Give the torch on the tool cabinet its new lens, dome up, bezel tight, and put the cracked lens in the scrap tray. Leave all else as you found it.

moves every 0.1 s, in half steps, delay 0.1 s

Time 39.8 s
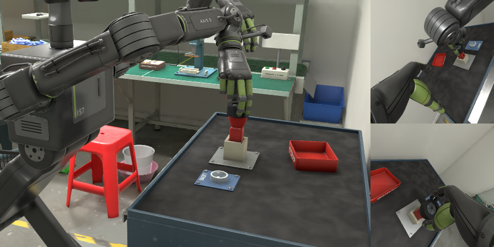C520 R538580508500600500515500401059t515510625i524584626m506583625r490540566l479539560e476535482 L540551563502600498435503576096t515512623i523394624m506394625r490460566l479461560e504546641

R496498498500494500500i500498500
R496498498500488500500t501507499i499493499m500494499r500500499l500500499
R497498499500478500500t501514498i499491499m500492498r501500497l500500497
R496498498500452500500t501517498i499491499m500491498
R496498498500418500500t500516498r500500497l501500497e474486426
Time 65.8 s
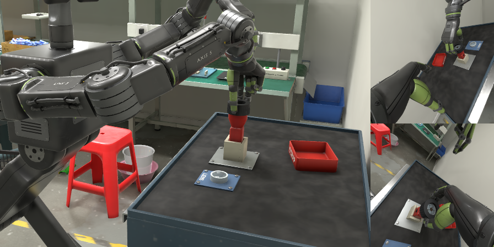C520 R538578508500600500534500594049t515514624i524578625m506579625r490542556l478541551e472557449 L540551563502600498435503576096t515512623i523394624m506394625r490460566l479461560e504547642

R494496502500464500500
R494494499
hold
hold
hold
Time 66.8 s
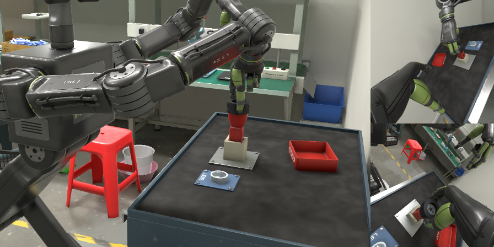C520 R537577508500600500500500600049t515514624i524578625m506579626r490543556l478542551e477557458 L540551563502600498435503576096t515512623i523394624m506394625r490460566l479461560e504547642

R498470497 L494506463m500512500
R499464491500502500500 L493510447t500487500i500511500m500512500
R501466473500512500500m500491498 L494514427t500489500i500510500m500512500
R505472453500520500500 L494516412t500493500i500505500m500511500e527480448
R507482432500528500500 L492518399t500493500i500504500m500505500e527478440
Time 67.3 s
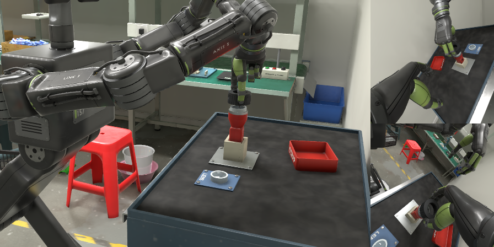C520 R538571506500600500504500600049t515514624i524578625m506579626r490543556l478542551e476552459 L539553552502600498435503576070t515496624i524412626m506411625r490460566l479461560e508545635

R508492422500534500500 L491520397t500497500
R509498417500536500500e472498456 L491522397t500488500i499506500m500504500r500500498l500500498
R511500417500536500500 L491522397t500496500i500502500m500503500r500500499l500500499
R511498417501538497500 L491524402t500489499i499506499m500507499r500500498l500500498
R511500417501538497500 L492528411t500504500i500499500m501499500r500500501l500500501
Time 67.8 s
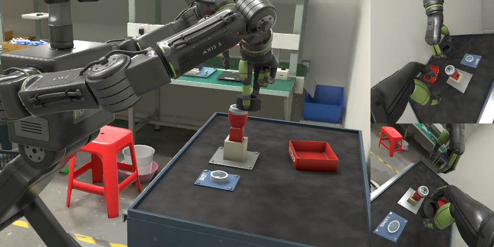C520 R541569486499600500533500594049t515514624i524578625m506579626r490543556l478542551e470551449 L538559525502600498435503576051t515485624i523419626m506419625r490460565l479461559e515540616

R509500417500536500500 L493532430i500498500e512500446
R510500418500536500500t502518498 L493532451
R511498420499536498500 L495524475m500499500
R510500426499534498500 L497516492
R509500436500530500500 L498510501
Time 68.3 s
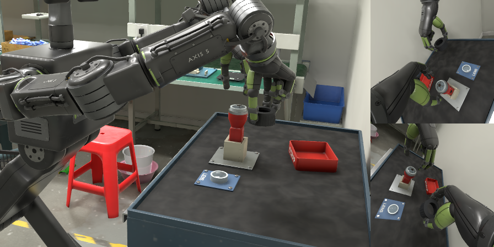C520 R545569463500600500563500578049t515514624i524578625m506579626r490543556l478542551e464552440 L537568508502600498435503576055t515488624i523418625m507418625r490460566l478461559e518540602

R507500449500524500500 L498504501
R504498466498518501500
R501498477497512499500
hold
R497498499
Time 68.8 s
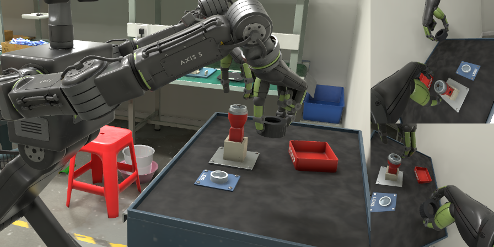C520 R547570450500600500578500563049t515514624i524578625m506579626r490543556l478542551e462551438 L537569508502600498435503576055t515488624i523418625m507418625r490460566l478461559e518540602

hold
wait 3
R499498506 L499498503
hold
R499498506
hold
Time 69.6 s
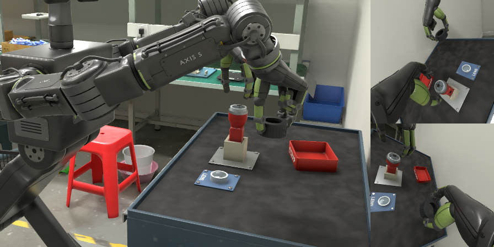C520 R548570450500600500578500563049t515514624i524578625m506579626r490543556l478542551e462551438 L537569508502600498435503576055t515488624i523418625m507418625r490460566l478461559e518541602

hold
L499506498t500499500i500501500m500501500
L501514494
L501528494
L501538494
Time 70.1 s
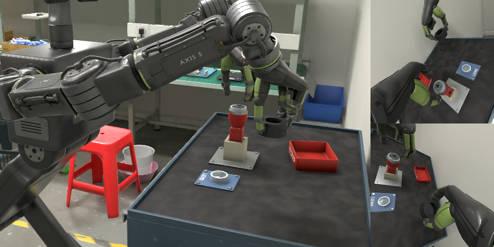C520 R548570450500600500578500563049t515514624i524578625m506579626r490543556l478542551e462551438 L537572507502600498435503576054t515488624i523418625m507419625r490460566l478461559e519541602

L501534497
L498520501
L497510502
hold
hold
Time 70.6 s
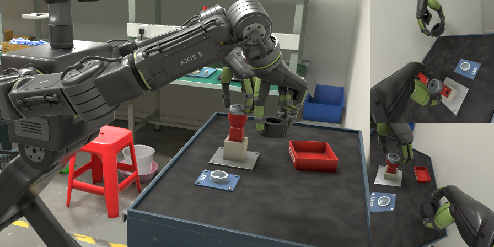C520 R548570450500600500578500563049t515514625i524578625m506579626r490543556l478542551e462551438 L538578506502600498435503576054t515487624i523419625m507419625r490460566l478461559e520545602

hold
Lt500488500i500512500m500512500
hold
Lt500489500i500512500m500512500
Lt500499499i500499499m500500499
Lt500495498i500499499m500502498r500500498l501500498
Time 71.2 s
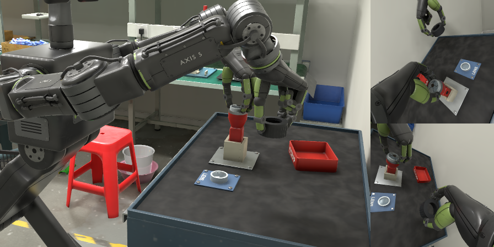C520 R548570450500600500578500563049t515514624i524578625m506579626r490543556l478542551e462551438 L538578506502600498435503576035t515480625i524430626m507428626r490460566l478461559e520545602

Lt500493498i500500499r500500497
Lt501489499i500506500m499507499l501500497
Lt501490499m499508499r500500497
Lt501489498i499507499m500509498r500500497l500500498
Lt501487497i499507498m500510497r500500497l500500498
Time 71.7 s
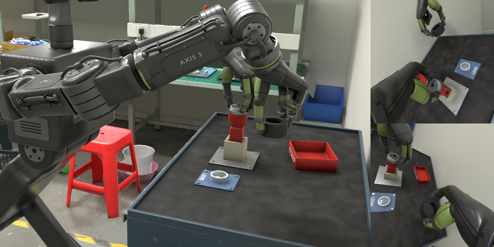C520 R548570450500600500578500563049t515514624i524578625m506579626r490543556l478542551e462551438 L538578506502600498435503576034t515478624i524430626m506428626r490460562l479461556e520545602

Lt501485497i499508498r500500497l500500498
Lt501484496l501499498
Lt502482496m500510497r500499498l501499498
L499498503
L499492503t502483496i499508498r500499498l500499498
L498482501
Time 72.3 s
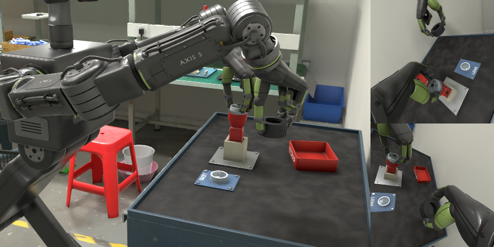C520 R548570450500600500578500563049t515514624i524578625m506579626r490543556l478542551e462551438 L538578506502600498435503576033t515477624i524430625m507429625r490459558l479459553e520545602

L503464501
L511456502500502500500r499499499l500499499
L530462501500504500500e496488491
Re499494503 L552476498499506498500
L574496498499508498500r500499499
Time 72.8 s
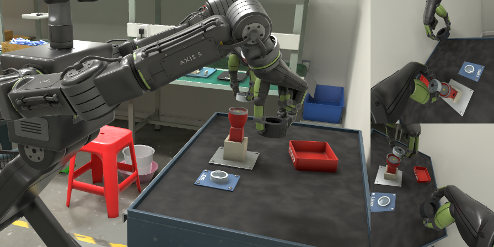C520 R547570450500600500578500563049t515514625i524578625m506579626r490543556l478542551e462551438 L543570506502600498436503577033t515478624i524431625m507429625r490458557l478458551e519542600

L589514500500510500500
Ri500492499m499491497 L601526499500512500500
L601530499499512498500
L599536500499512498500
L595540498499512498500
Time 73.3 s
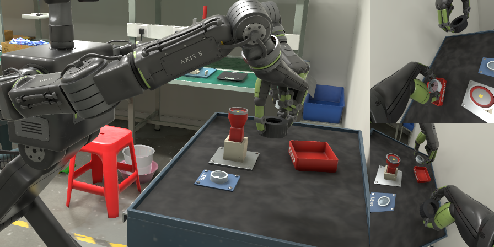C520 R548570450500600500578500563049t516514625i525578625m505578625r490543556l478542551e462550438 L568576505501600498444503583033t515478624i524431625m507429625r490458556l478458551e522549594

L581554498499510498500
L565566499499506498500
L540568502499504498500e505532468
L520558501e503526486
L507540503
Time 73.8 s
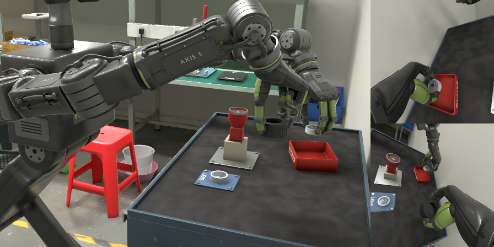C520 R548570450500600500578500563049t516514625i525578625m505578625r490543556l478542551e462551438 L586592505501600497450503587033t515478624i524431625m507429625r490458556l478458551e523558582

L499524503
L497512502
hold
R497498502 L497500502
hold
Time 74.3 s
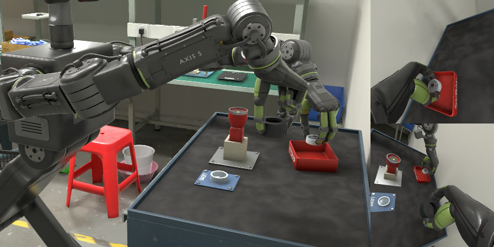C520 R548570450500600500578500563049t516514625i525578625m505578625r490543556l478542551e462550438 L587597505502600497450504587033t515478624i524431625m507429625r490458556l478458551e524562582

hold
hold
L498504504
L496512505
L496526508
L496538508
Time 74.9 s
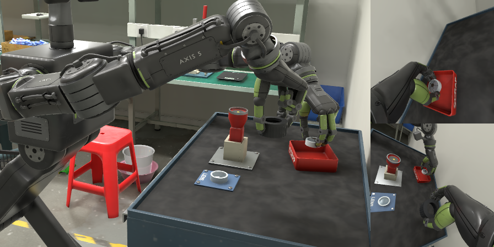C520 R548570450500600500578500563049t516514625i525578625m505578625r490543556l478542551e462550438 L586599505502600497450504587033t515478624i524431625m507429625r490458556l478458551e524563583

L497542507
L497536502
L498526501500500500500
L497518502
L497508502
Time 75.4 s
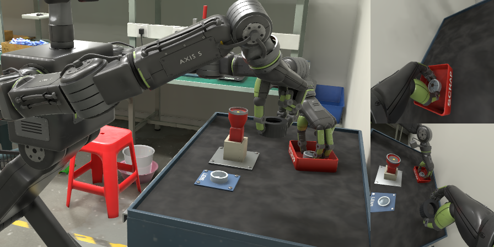C520 R548570450500600500578500563049t516514625i525578625m505578625r490543556l478542551e462550438 L586609506501600497450503587033t515478624i524431625m507429625r490458556l478458551e525568585

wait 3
Lt501491499i499504499m500505499
Rt501518497i498491499m501492499 Lt500499500i500500501m500501500
Lt500502500i500498500m500498500
Lt500504500i500496500m500496500
Lt500504500i500496500m500496500
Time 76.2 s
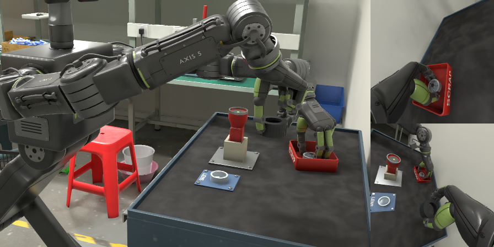C520 R547570450500600500578500563049t516515624i524578625m506579625r490543556l478542551e462550438 L586610506502600497450503587035t515479624i524429626m507428626r490458556l478458551e525569585

Li500497500
Lt500501500i500498500m500498500r500500503l500502502
Ll500502503
Li500499500r500501503l501502503
Lr500503504l501501505
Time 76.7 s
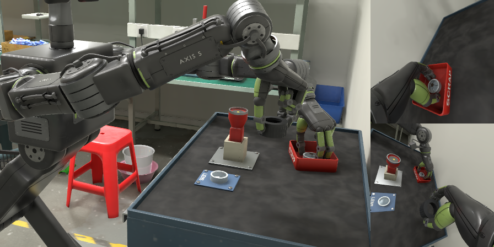C520 R548570450500600500578500563049t516515624i524578626m506579625r490543556l478542551e462550438 L586610506502600497450503587043t515483624i524425625m507423626r490458559l478460553e525569585

L497492502i500499500r500502504
L497484502r500501504
L497472502l500500502
L496458501r500500502l500500502
L491446497r500500502
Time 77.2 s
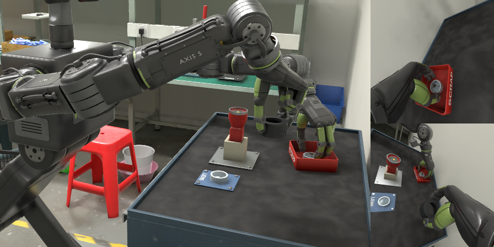C520 R548570450500600500578500563049t516515624i524578626m506579625r490543556l478542551e462550438 L586606506502600497450503587044t515483624i524424625m507423626r490460564l479461558e525568585

L480440492r500500502e498464489
L463438484500498500500
L444434475500496500500
L430432468500494500500
L423432465500494500500
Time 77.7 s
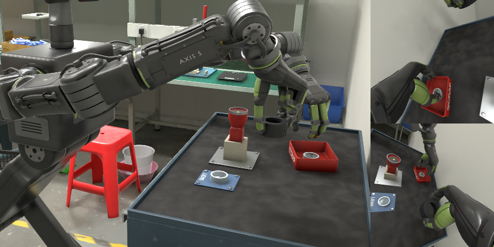C520 R548570450500600500578500563049t516515624i524578626m506579625r490543556l478542551e462550438 L577590501502600497448503586044t515483624i524424625m507423626r490460566l479461559e524559586

L419436463500494500500
L417440460500494500500
L416450458501494502500e484458477
L412462456501494502500e483460475
L410482457500494500500e486472476
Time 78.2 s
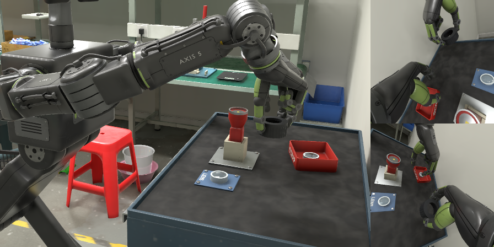C520 R548570450500600500578500563049t516515624i524578626m506579625r490543556l478542551e462550438 L556575490502600498443503582044t515483624i524424625m507423626r490460566l479461559e521548584

L411504459500494500500e490484475
L417530460500494500500e494496473
L425554464500496500500e498508472
L433570469498496501500e501518473
L442574472498496501500e501522473
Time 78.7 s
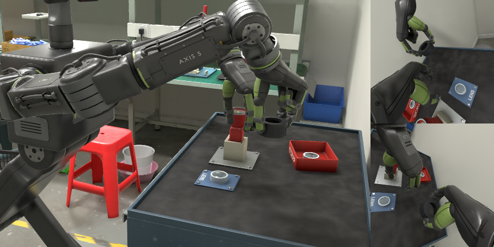C520 R547570450500600500578500563049t516515624i524578626m506579625r490543556l478542551e462550438 L534582479502600498439503579044t515483624i524424625m507423626r490460566l479461559e518543577

L452568479500496500500
L464560486
L478544493
L492528498
L499514503
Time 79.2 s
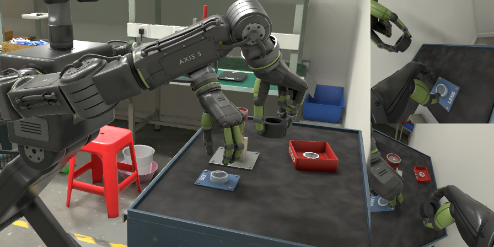C520 R547570450500600500578500563049t516515624i524578626m506579625r490543556l478542551e462551438 L525598474502600498438503578044t515483624i524424625m507423626r490460566l479461559e519549571

Rt500518497i499491499m500491498 L501506504
hold
hold
hold
hold
hold
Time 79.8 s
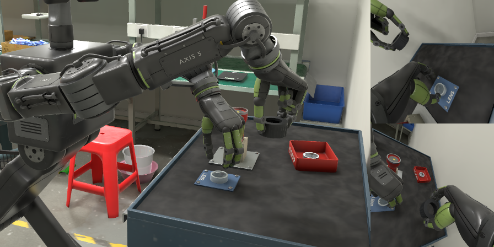C520 R547570450500600500578500563049t515515624i524578626m506579625r490543556l478542551e462551438 L525600474502600498438503578044t515483624i524424625m507423626r490460566l479461559e519550571

hold
L498506504t500504500i500496500m500496500
L499516506
L502530506
L502538506
L502534506
L498522504e502508499
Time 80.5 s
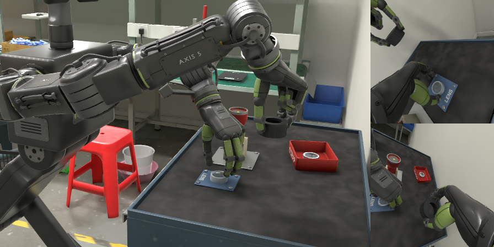C520 R547570450500600500578500563049t515515624i524578626m506579625r490543556l478542551e462551438 L525606475502600498438503578051t515486624i524420625m507419626r490460566l479461559e520553572

L497510502
hold
hold
hold
Lt500487500i500512500m500513500
hold
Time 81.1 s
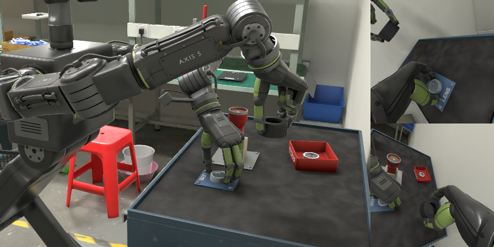C520 R547570450500600500578500563049t515515624i524578626m506579625r490543556l478542551e462550438 L525609475502600498438503578051t515486624i524420625m507419626r490460566l479461559e520554572

Lt500492500i500508500m500508500
Rt502518497 Lt500495499i499501500m499502499
Lt501488497i499503499m499504497r500500497l500500498
Lt501482495i499506498m499507496l501500497
L499492503t501484496i499507498m500508497r500500497
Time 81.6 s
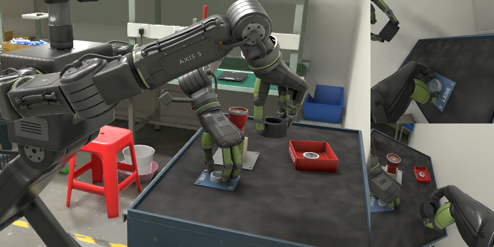C520 R547570450500600500578500563049t515515624i524578626m506579625r490543556l478542551e462550438 L525609475502600498438503578034t515477624i524429626m506428626r490460565l479461559e520554572

L499484503t501484496i499509498m500510497r500500497l501499498
L501470504r500500497l500500498
L500452507r500500497l500500498
L502432513m500509498r500500497l500500498
L506414523500498500500
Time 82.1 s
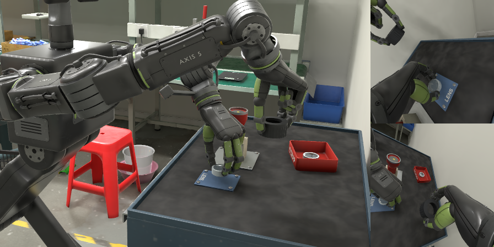C520 R547570450500600500578500563049t515515624i524578626m506579625r490543556l478542551e462550438 L525603475502600498438503578032t515476624i524429625m506428625r490460560l479460555e520552573

L510408537r500499498l500499498e494456533
L518406551e494456545
L523410562500498500500
L526418570t500484496r500499499l500499498
L525428572500498500500
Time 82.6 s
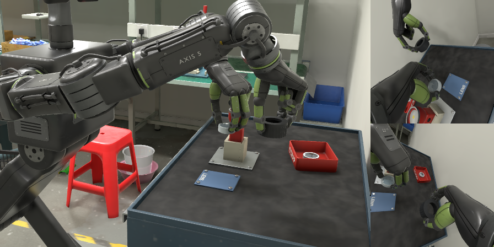C520 R547570450500600500578500563049t515515624i524578626m506579625r490543556l478542551e462550438 L529580485502600497436503577032t515476624i524429625m506428625r490459558l478459552e519541582

L525440568
L522460560500498500500r499499499
L519480553e498498543
L514504541
L511526531
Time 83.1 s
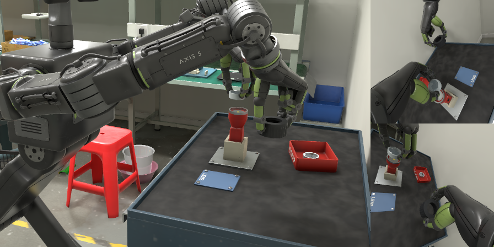C520 R547570450500600500578500563049t515515624i524578626m506579625r490543556l478542551e462551438 L536567502502600497435504576032t514476624i524429625m506428625r490458556l478458551e518538597

L506532520501498502500
L501528509
L498514501
L498506501
hold
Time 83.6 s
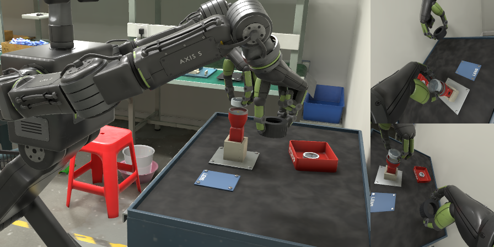C520 R548570450500600500578500563049t515515624i524578626m506579625r490543556l478542551e462551438 L538574506502600498434503575032t514476624i524429625m506428625r490458556l478458551e519542602

L497500502
hold
hold
hold
L497500502
L494504502
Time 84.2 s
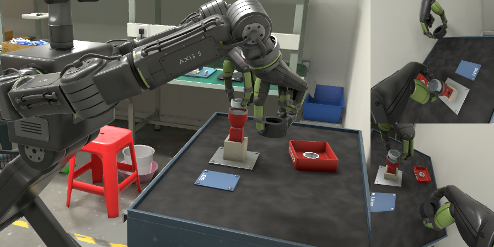C520 R548570450500600500578500563049t515515624i524578626m506579625r490543556l478542551e462551438 L538574506502600498434503575032t514476624i524429625m506428625r490458556l478458551e519542602

L494506502
L497508502
L497508502
L498506501
L498506501
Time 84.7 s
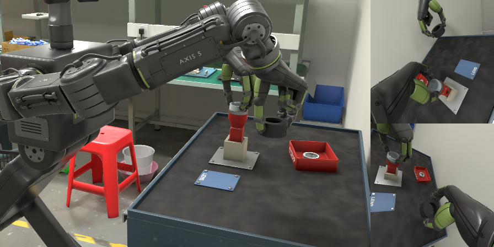C520 R548570450500600500578500563049t515515624i524578626m506579625r490543556l478542551e462551438 L537577506502600498434503575032t514476624i524429625m506428625r490458556l478458551e519543602

L499508503
L498498501
L498496501
hold
hold
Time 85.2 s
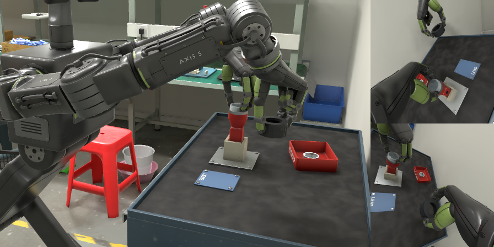C520 R548570450500600500578500563049t515515624i524578626m506579625r490543556l478542551e462551438 L537577506501600498434503575032t514476624i524429625m506428626r490458556l478458551e520544602

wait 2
L501498502
L503500501
L501500502
L497498507
L495498506t503484496r500499499
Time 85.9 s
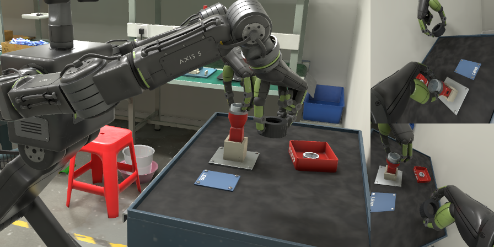C520 R548570450500600500578500563049t515515624i524578626m506579625r490543556l478542551e462551438 L538577506502600498434503575032t514476624i524429625m506428626r490458556l478458551e520544602

L493498505499500498500
L491498501
L493498500
L495498496
L497498495
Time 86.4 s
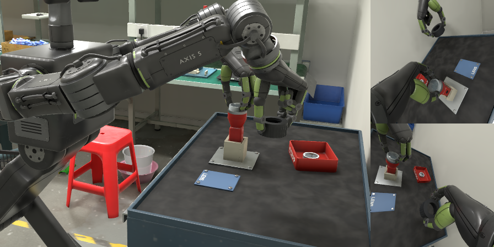C520 R548570450500600500578500563049t515515624i524578626m506579625r490543556l478542551e462551438 L537577507502600497434503575032t515476624i524429625m506428626r490457556l478458551e520544603

L501496497
L502496499
L504498502
hold
L499498506
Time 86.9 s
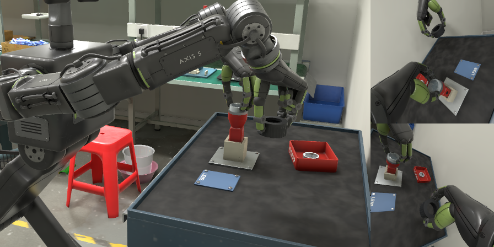C520 R547570450500600500578500563049t515515624i524578626m506579625r490543556l478542551e462551438 L537577506502600498435503576032t515476624i524429625m506428625r490457556l478458551e520544602

L496498505
L495498503t500484496
hold
hold
hold
